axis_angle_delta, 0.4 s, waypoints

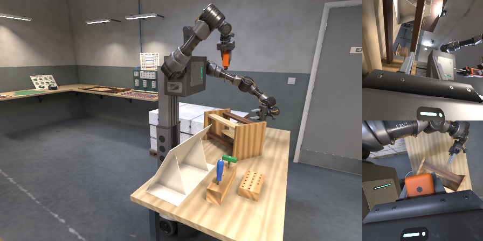R 322 71 630, 1 44 -90, 100 -3 0, 42. L 527 136 240, -59 -81 0, 1 0 100, 44. Base. Camera 745 -1358 636, -46 84 -30, 88 48 1

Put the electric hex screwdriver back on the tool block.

right position: 0.0 -0.1 0.1; gripper: 3.2
left position: 0.5 0.7 0.9; rotation: -0.93 0.33 0.18 0.2
base: 0.0 0.0 0.0
